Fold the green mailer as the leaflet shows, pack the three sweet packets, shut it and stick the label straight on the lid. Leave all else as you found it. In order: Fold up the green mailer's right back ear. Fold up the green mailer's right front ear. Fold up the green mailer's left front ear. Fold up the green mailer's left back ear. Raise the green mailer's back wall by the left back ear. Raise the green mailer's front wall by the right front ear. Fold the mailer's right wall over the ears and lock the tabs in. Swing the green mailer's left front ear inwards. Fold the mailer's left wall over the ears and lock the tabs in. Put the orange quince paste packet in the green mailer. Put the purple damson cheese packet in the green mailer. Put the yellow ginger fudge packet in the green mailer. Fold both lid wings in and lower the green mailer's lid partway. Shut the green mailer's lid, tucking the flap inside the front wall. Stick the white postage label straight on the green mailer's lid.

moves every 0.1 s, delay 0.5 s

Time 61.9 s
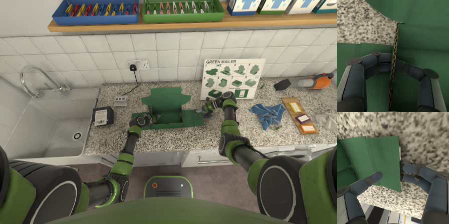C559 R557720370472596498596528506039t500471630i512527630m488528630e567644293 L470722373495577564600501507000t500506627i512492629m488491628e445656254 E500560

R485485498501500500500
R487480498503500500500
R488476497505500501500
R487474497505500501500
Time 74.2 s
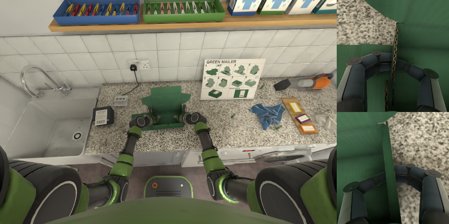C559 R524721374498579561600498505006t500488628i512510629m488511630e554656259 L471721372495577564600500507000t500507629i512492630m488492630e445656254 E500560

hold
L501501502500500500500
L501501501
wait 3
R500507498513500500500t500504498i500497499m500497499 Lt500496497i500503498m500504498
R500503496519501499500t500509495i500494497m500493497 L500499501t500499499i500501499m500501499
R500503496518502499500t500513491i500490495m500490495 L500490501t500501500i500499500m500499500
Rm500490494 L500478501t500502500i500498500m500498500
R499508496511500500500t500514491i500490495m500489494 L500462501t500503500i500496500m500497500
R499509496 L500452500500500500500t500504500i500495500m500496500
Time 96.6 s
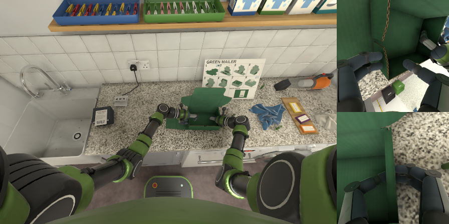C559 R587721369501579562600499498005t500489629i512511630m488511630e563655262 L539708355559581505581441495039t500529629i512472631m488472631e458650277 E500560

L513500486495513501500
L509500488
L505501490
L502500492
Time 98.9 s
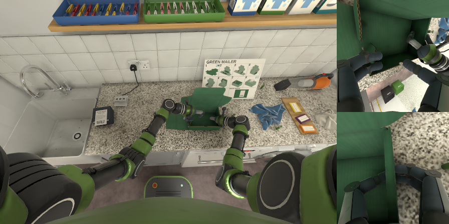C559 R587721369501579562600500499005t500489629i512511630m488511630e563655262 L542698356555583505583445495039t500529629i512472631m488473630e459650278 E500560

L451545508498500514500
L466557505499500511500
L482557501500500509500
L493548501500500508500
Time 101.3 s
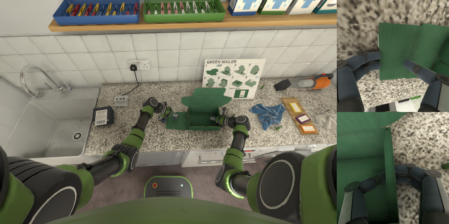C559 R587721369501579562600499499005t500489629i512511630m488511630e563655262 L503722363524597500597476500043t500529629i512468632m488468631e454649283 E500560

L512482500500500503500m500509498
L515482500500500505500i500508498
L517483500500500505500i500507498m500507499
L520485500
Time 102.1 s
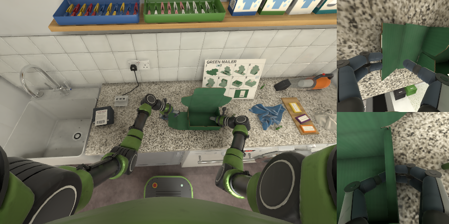C559 R587721369501579562600499499005t500489629i512511630m488511630e564655262 L506711363530595500595470500038t500529629i512473630m488473630e453650281 E500560

Li500495502m500495501
hold
hold
hold
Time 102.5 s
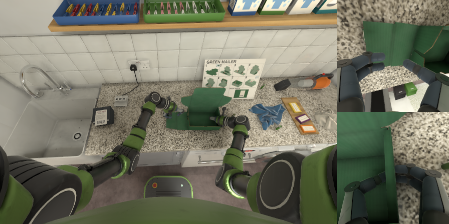C559 R587721369501579562600499499005t500489629i512511630m488511630e563655262 L511707363528596500596472500034t500529629i512478629m488477629e454650281 E500560

L486505500
L473512500
L466522500
L470531501
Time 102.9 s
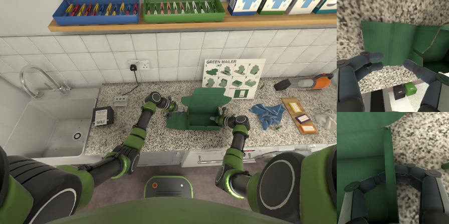C559 R587721369501579562600499499005t500489629i512511630m488511630e563655262 L511706363528596500596472500038t500529629i512473631m488473630e455650281 E500560

L482537500
L495537500500500501500
L507527500
L515515501
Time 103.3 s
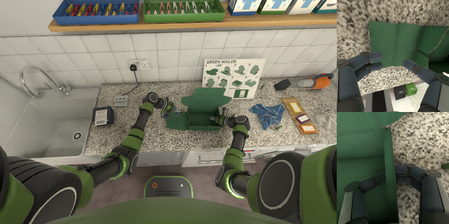C559 R587721369501579562600499498005t500489629i512511630m488511630e563655262 L506708363528596500596472500039t500529629i512473631m488473630e453650280 E500560

L519505501
L520500500
L519495500
L518491500
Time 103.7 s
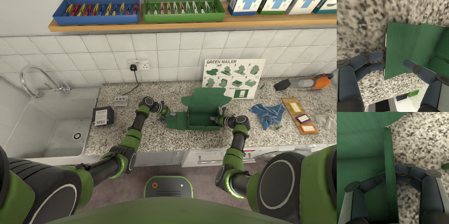C559 R587721369501579562600499498005t500489629i512511630m488511630e563655262 L500720363528596500596472500039t500529629i512473631m488473630e451650281 E500560

L515485499502500500500
L513480499503500500500
L512476498504500500500
L513474497505500500500
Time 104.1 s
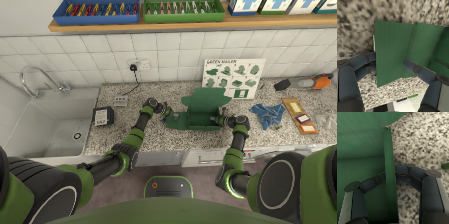C559 R587721369501579562600499498005t500489629i512511630m488511630e563655262 L505722363527596500596473500039t500529629i512473631m488473630e453649283 E500560

L516472497505500500500
L520470497505500500500
L526467497507500500500i500500499
L533465496508500500500
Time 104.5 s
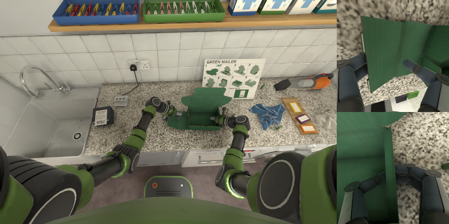C559 R587721369501579562600499498005t500489629i512511630m488511630e563655262 L510717363527596502596473499039t500529629i512472631m488472630e454649282 E500560

L540467496510500500500i500501499m500500501
L546471495510501500500
L550479495510500500500
L554486495510500499500m500501500
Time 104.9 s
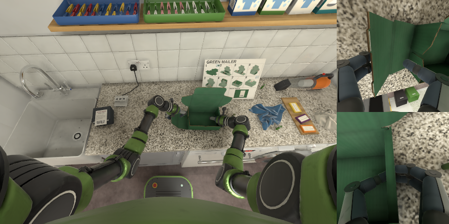C559 R587721369501579562600500499005t500489629i512511630m488511630e563655262 L515708362527596508596473498040t500529629i512471631m488472630e455651278 E500560

L557496496509500499500
L557505497507500500500m500502499
L546515499504499505500
L533522500502497511500
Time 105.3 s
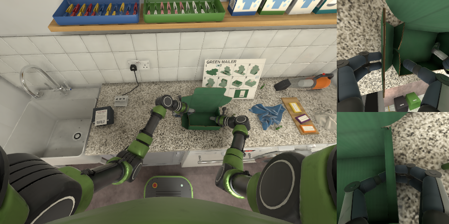C559 R587721369501579562600500499005t500489629i512511630m488511630e563655262 L528697361527595518596473494040t500529629i512471630m488471631e458651275 E500560

L519526500501495515500
L509527501501495516500m500502500
L500526501501495515500
L495524501501496513500
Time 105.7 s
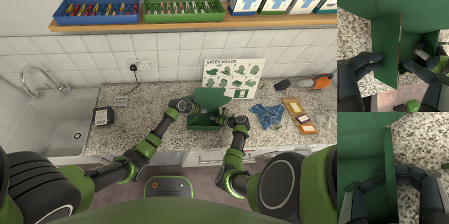C559 R587721369502579562600499498005t500489629i512511630m488511630e563655262 L546696360527593527596474492040t500529629i512472630m488471631e464650276 E500560

L495517501
Lm500499501
L498505500500499501500m500499501
hold
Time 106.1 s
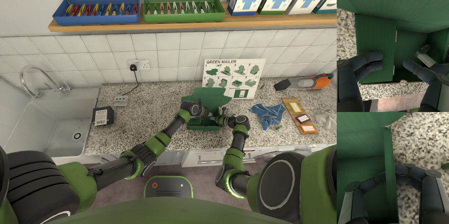C559 R587721369502579562600499498005t500489629i512511630m488511630e563655262 L551704361510595529599490496039t500529629i512472630m488473630e472646280 E500560

L499503500
Lm500498502
L497491500500501498500
L494469500501502495500m500497502
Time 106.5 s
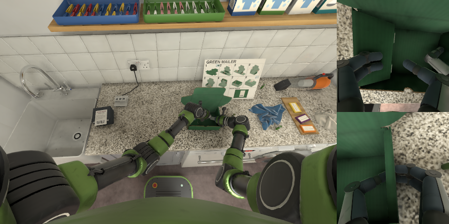C559 R587721369502579562600499498005t500489629i512511630m488511630e563655262 L550708361500595530600500499039t500529629i512472630m488474630e475645281 E500560

L482453501502503490500
L466449503503504485500
L449460504503506482500m500499500
L437474505504508479500
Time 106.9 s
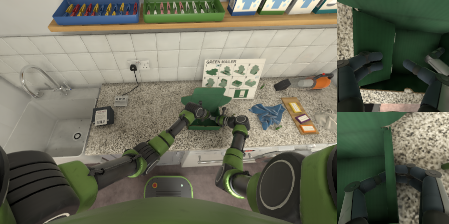C559 R587721369502579562600499498005t500489629i512511630m488511630e563655262 L550708361500595530600501500039t500529629i512472630m488474630e475644281 E500560

L430488506504509476500m500501499
L427499507505510473500
L430512508505512471500
L436526509506513468500
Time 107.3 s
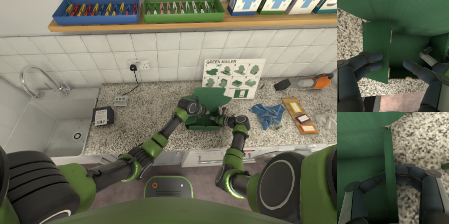C559 R587721369501579562600499498005t500489629i512511630m488511630e563655262 L543695361511594532599489496040t500529629i512472630m488471632e469648278 E500560

L453539510505512469500
L474547510503509473500
L495548509502507480500
L513535507501504487500
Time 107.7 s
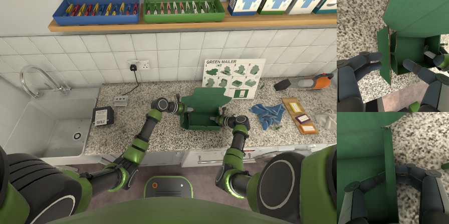C559 R587721369502579562600499498005t500489629i512511630m488511630e563655262 L522691363539586532592464485040t500529629i512472630m488471631e454653269 E500560

L524518504500503493500
L530502502500502496500
L531492500500501497500
L531488500500501497500
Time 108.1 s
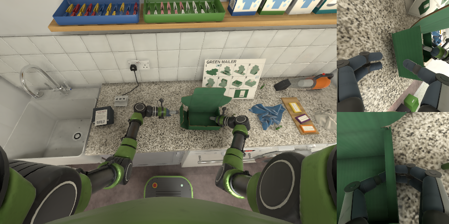C559 R587721369502579562600499498005t500489629i512511630m488511630e563655262 L508703366569567529572437472040t500529629i512472630m488472631e448653271 E500560

L531489500
L533492500500501498500
L533495500500501497500t500501500
L532498500500501497500
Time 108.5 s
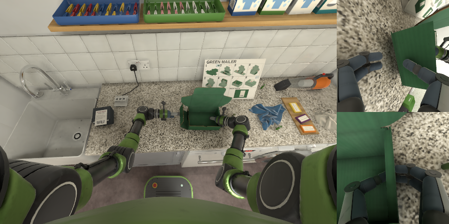C559 R587721369502579562600499498005t500489629i512511630m488511630e563655262 L515709367576559526565431469040t500529629i512472630m488472631e450650281 E500560

L530501499500501497500
L524502493500501497500
L519503487500501499500
L513505488500499504500
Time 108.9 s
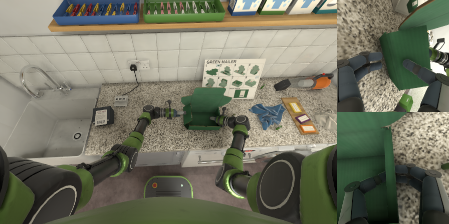C559 R587721369502579562600499498005t500489629i512511630m488511630e563655262 L526705367578557526563429468039t500529629i512472630m488472631e453649283 E500560

L509506493500496510500t500500501
L506508498500494514500i500500501
L505508500500493516500
L504509501500492518500
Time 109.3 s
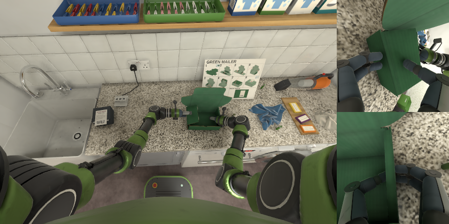C559 R587721369502579562600499498005t500489629i512511630m488511630e563655262 L534705366580554525560427467040t500529629i512472630m488472631e456647286 E500560

L504509502500491519500
L503510502500491519500
L503511502500491520500
L503511503500491521500
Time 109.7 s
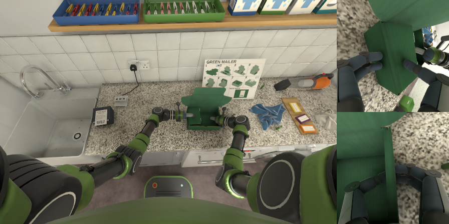C559 R587721369502579562600499498005t500489629i512511630m488511630e563655262 L537708364573563528568434470040t500530630i512472631m488472631e457649281 E500560

L503512503500490522500t500499500
L503512503501490522500t500499499
L503513503501490522500
L503511503501490521500
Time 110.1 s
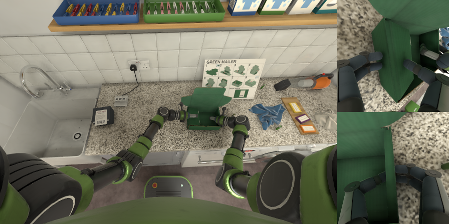C559 R587721369502579562600499498005t500489629i512511630m488511630e563655262 L538711364555576533583450477041t500530630i512472631m488472631e457651276 E500560

L502510503501491519500
L501507502500494513500
hold
L500501501500499503500
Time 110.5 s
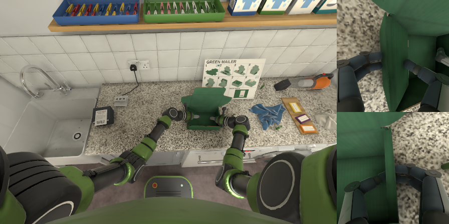C559 R587721369502579562600499498005t500489629i512511630m488511630e563655262 L538715365531587538595472487040t500529630i512472631m488472631e460651275 E500560

hold
L500501501
Li500501500m500501500
L500503500500498503500t500500501i500506500m500505500
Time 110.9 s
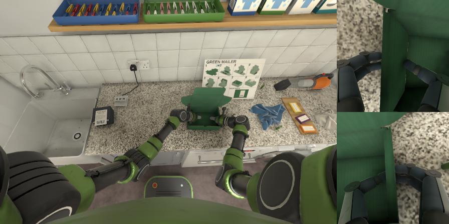C559 R587721369502579562600499498005t500489629i512511630m488511630e563655262 L538718366511591540599490495040t500529629i512472631m488472631e465649276 E500560

L500504498500497507500
L499505498500496508500i500506500m500505500
L499506498500497506500t500496499i500502499m500502499
L498507499t500489495i500506497m500506497
L497507499t500483491i500510494m500510495
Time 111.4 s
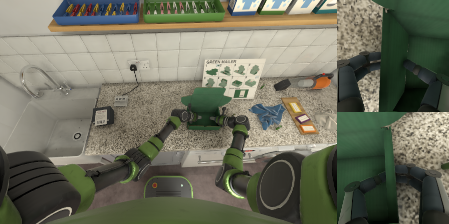C559 R587721369502579562600499498005t500489629i512511630m488511630e563655262 L538718366509591541600492496040t500529629i512472631m488472631e466649277 E500560

L497507500t500485492i500511495m500510496
L497506500t500488495i500512496m500511497
L497505500t500492498i500511497m500510497
L496506500
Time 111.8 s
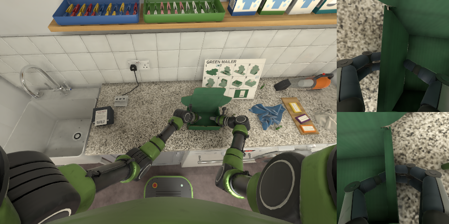C559 R587721369502579562600499498005t500489629i512511630m488511630e563655262 L537719365502591541600499499036t500529630i512476631m488476631e467649277 E500560

L495506500t500491497i500510497m500510497
L494506500t500490497
hold
L494507500
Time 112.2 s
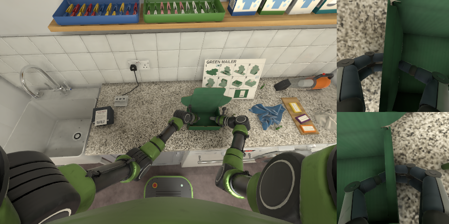C559 R587721369501579562600499499005t500489629i512511630m488511630e563655262 L536721365500591541600500500019t500518624i512482628m488481628e467649277 E500560

hold
hold
L495507501501500501500t500490496i500507497m500507497
L496507504508500501500t500493498i500505498m500504498
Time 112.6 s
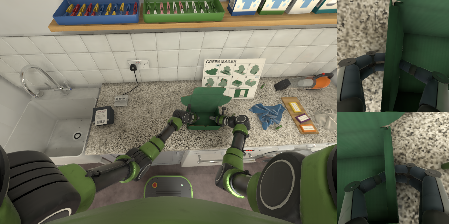C559 R586721370501579562600500499005t500489629i512511630m488511630e563655263 L535721366501591541600499500018t500519625i512483629m488483628e466649277 E500560

L497506508515500502500t500495500i500504499m500503499
L497506511521499502500t500496500i500503499m500502499
L497507514522499502500i500502499m500502500
L497513511516499502500t500497500m500501500
L497518508i500502499
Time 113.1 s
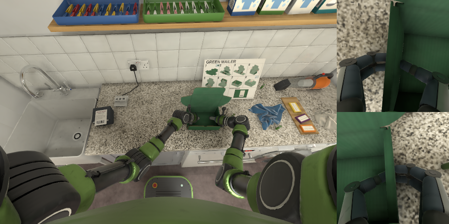C559 R586721370501579561600500498005t500488629i512511630m488511630e563655263 L535720366501591542600499500018t500520626i512484629m488484629e466649277 E500560

L497520505t500497500i500501500m500501500
L496520503501500501500
R498513499 Lt500497501
hold
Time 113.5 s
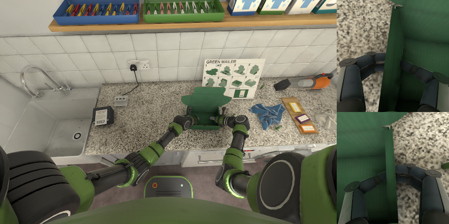C559 R587721370502579561600499498005t500489629i512511630m488511630e563655263 L535720369499580560600501501020t500520626i512483629m488483628e465651273 E500560

L494515501t500498501
hold
hold
Lt500495499i500504499m500504500
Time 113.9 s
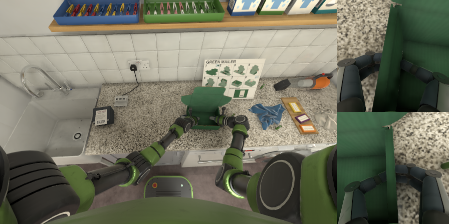C559 R586721370502579561600499498005t500489629i512511630m488511630e563655264 L536722370497577564600502502022t500521626i512482630m488481629e466650274 E500560

L495515501t500490496i500508497m500508498
L495516501t500486493i500511495m500511496
hold
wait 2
Lt500489496i500509497m500509498
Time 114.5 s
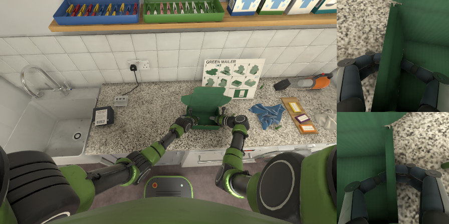C559 R586721371502579561600499498005t500489629i512511630m488511630e563655264 L535722371496577564600502503023t500522627i512482630m488481629e467650275 E500560

L495517500t500492498i500507498m500507499
Lt500494499i500505498m500505499
L495518500t500495500i500504499m500504500
Lt500496500i500503499m500503500
Lt500497501m500502501
Li500502500
Lt500498501
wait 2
L496507496500503498500t500496500i500503499
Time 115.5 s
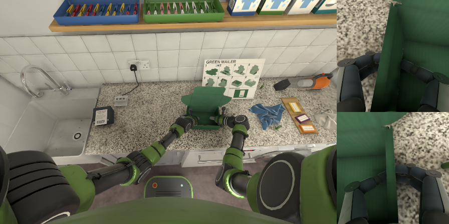C559 R586721371502579561600499498005t500489629i512511630m488511630e563655264 L536723371496577564600502503023t500521627i512481629m488481628e467650275 E500560

L497498492498503497500t500491497i500507497m500506499
L497497489492503497500t500486493i500511495m500510497
L496498487485503497500t500485492m500511496
L496499487481503498500i500512495m500512495
R500511499 L496501489480502498500t500485492
L497502492485502499500i500511496m500511495
L498503495t500487493i500511496m500510495
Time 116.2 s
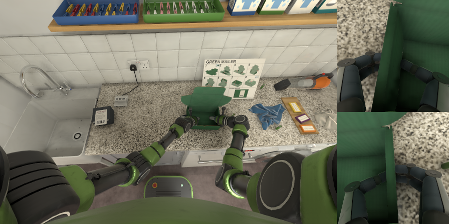C559 R586721369502579561600499498005t500489629i512511630m488511630e562655262 L535722369497579562600502502023t500521628i512482630m488481629e466650273 E500560

L498503497t500489495m500510496
R500510499 L499502498t500492497i500510497m500509496
L499502498t500493498i500510497m500509496
R501511499 Lt500492497
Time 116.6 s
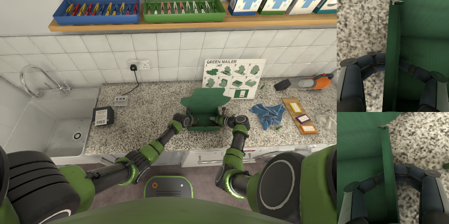C559 R586721369501579561600500499005t500488629i512510630m488510630e563655262 L535722365499588548600501501015t500517627i512485629m488485629e466650274 E500560

Lt500491496i500510496m500509495
Li500510496m500509495
hold
hold
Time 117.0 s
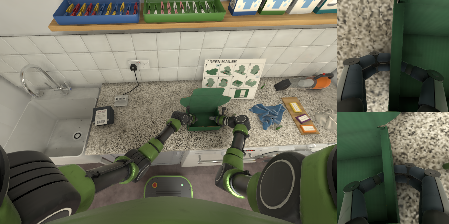C559 R586721369500579561600500499005t500487629i512510630m488510630e563655262 L533723364500591541600500500004t500511625i512489628m488490628e466650275 E500560

L500502500504499500500t500493497i500507497m500507496
L501499502511497501500t500495499i500506498m500506497
L501498505518495502500t500496500i500504499m500505497
L501498508522496502500t500497500m500504498
L501502509520498502500t500497500m500503498
L501510507514499501500t500497499i500502499
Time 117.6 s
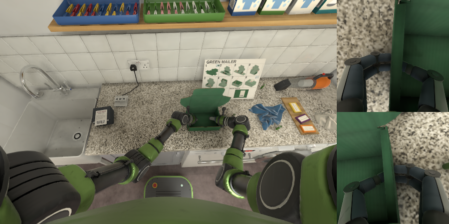C559 R586721369501579561600500499005t500487629i512510630m488510630e563655262 L533723364500591541600500500004t500512626i512490629m488491629e466650275 E500560

L501518504t500497499m500502498
R499512500 L500522502t500497498m500501500
R499513500
R499514500 L498519501
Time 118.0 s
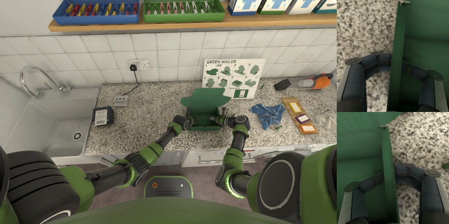C559 R586721369501579561600500499005t500487629i512510630m488510630e563655262 L533722366496584554600501504005t500513628i512491630m488491629e465651272 E500560

L498517501t500499499
L498516501
L498515501i500502499
hold
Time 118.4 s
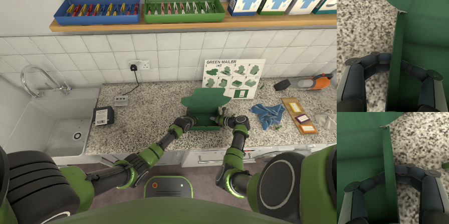C559 R587721370501579561600500499005t500488629i512510630m488511630e564655264 L534721369497579561600500505005t500512628i512490630m488489629e465651272 E500560

hold
hold
R499508500502500500500t500502499i500499500m500499500 L498510500503500501500t500499500i500501500m500501500
R499504499500500500500t500499500i500499500m500499500 L497505499501500500500t500501500i500501500m500501500
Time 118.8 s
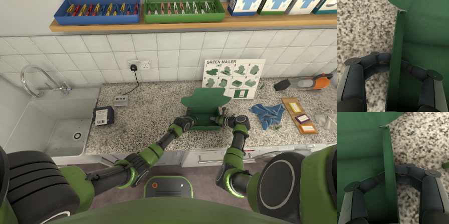C559 R587721370501579561600500499005t500488629i512510630m488511630e564655264 L534721368497580560600500505006t500512628i512490630m488489629e466651273 E500560

R499501499t500498500i500502500m500501500 L497502499501500500500t500502500i500499500m500499500
R499498499t500497500i500503500m500503500 L498499499t500503500i500497500m500497500
R499496499t500497500i500505500m500505500 L498497499t500504500i500495500m500495500
R498494499t500492500i500508500m500508500 L498495499t500508500i500490500m500491500
R498487499t500484499i500515500m500515500 L498487499t500513501i500485501m500486501
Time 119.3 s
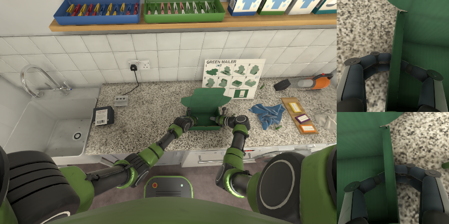C559 R587721370501580561600500499005t500488629i512510630m488511630e564655264 L534721368497580560600500504006t500513628i512489630m488489629e465651272 E500560

R498478499t500487500 L498477498
R499465498t500492500 L495456496
R501456497499500500500 L488440491500501500500
R506452492495499500500 L472435482499502500500
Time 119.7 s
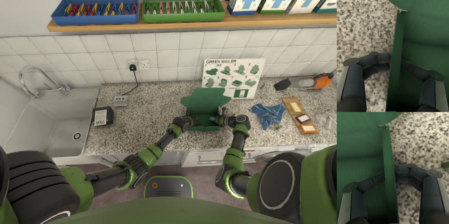C560 R586720368501580560600500499011t500485629i512513630m488513630e562655261 L532721366497581559600500504011t500516628i512487630m488486630e463651269 E500560

R511454485489499500500 L455441474499504501500m500499500
R520462478483498500500 L438453470499507504500
R528470474479498500500 L428463470500511507500
R536478474478499499500 L421471473501514509500
